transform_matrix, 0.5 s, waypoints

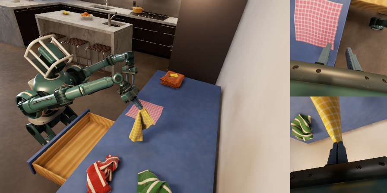R 698 -28 1141, 70 0 -71, 6 100 7, 2. L 460 342 1050, 16 -17 -97, -99 0 -16, 38. Base. Camera 952 -758 1761, -25 78 -57, 93 37 10
right matrix: -0.709 0.064 0.702 0.698 0.092 0.996 0.002 -0.028 -0.699 0.066 -0.712 1.141; gripper: 0.002
left matrix: -0.025 -0.987 0.161 0.460 -0.986 -0.002 -0.166 0.342 0.164 -0.163 -0.973 1.050; gripper: 0.038
base: 0.000 0.000 0.000

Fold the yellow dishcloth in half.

right matrix: -0.714 0.065 0.697 0.695 0.089 0.996 -0.001 -0.027 -0.694 0.061 -0.717 1.117; gripper: 0.000
